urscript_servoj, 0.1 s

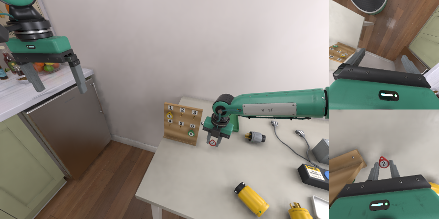R joints 107 35 -122 100 -79 66 83, 596 -186 52, 0 0 -100, -42 -91 0, 31. L joints 151 54 -122 109 127 -99 48, 461 306 387, 0 0 -100, 0 100 0, 110. Torso joints 558. Base. Camera 142 7 564, 80 5 -59, 7 -100 0
servoj([1.8674, 0.6143, -2.1296, 1.7384, -1.3832, 1.1535, 1.4517]) # right
rq_move(183) # right
servoj([2.6272, 0.9446, -2.1303, 1.9011, 2.2123, -1.7231, 0.8353]) # left
rq_move(0) # left
set_torso([0.558])
set_base([0.000, 0.000, 0.0000])

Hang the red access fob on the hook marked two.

servoj([1.8759, 0.6180, -2.1239, 1.7398, -1.3739, 1.1657, 1.4469]) # right
rq_move(197) # right
set_base([0.000, 0.000, 0.0005])
